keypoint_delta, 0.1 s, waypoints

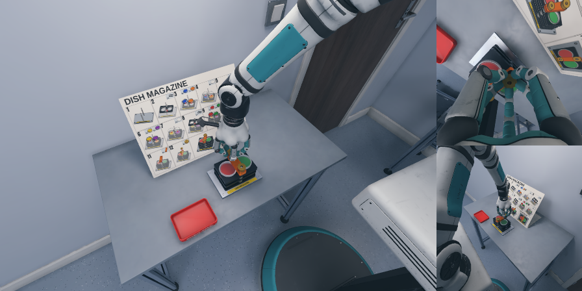R 43 574 429, 0 100 0, 93 0 38, 22, tips 0 -18 146, 18 -6 147, 11 15 146, -12 16 146, -17 -6 146. Base. Camera 687, 0 78 62, 100 0 0

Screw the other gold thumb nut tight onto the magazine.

R501499499509501518487501483t500509495i485507491m492488492r510488492l515502492 B500500500
